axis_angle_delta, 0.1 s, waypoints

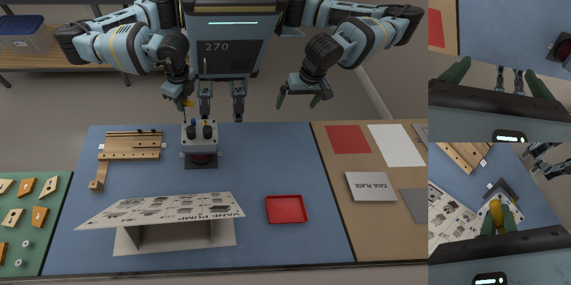R 392 -185 1090, 1 0 -100, -86 51 -1, 15. L 403 202 1088, 0 0 -100, 0 -100 0, 110. Base. Camera 880 -115 1643, -52 5 -85, 6 100 2

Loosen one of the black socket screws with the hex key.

right position: 0.0 -0.2 -1.0; rotation: -0.07 0.00 1.00 4.9; gripper: 0.0
left position: 0.0 0.0 0.0; rotation: 0.15 -0.98 0.15 0.3
base: 0.0 0.0 0.0
